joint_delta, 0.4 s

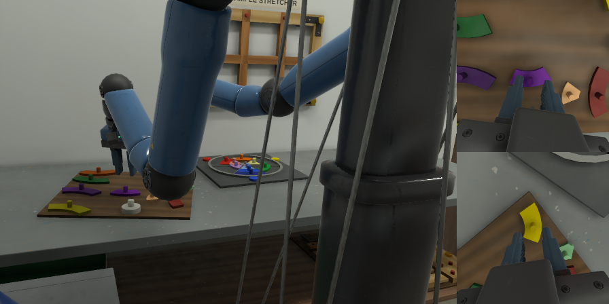R joints -31 48 50 -1 -98 76, 604 103 76, 0 -1 -100, -71 -71 1, 28. L joints 14 11 110 9 -113 -39, 507 288 78, 18 -10 -98, -49 -87 0, 28. Torso joints 676. Base. Camera -544 402 409, 90 -35 -26, -35 -94 4

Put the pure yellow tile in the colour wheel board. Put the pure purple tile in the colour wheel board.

R501500494504507498500 L500498496499506497500 B500500500
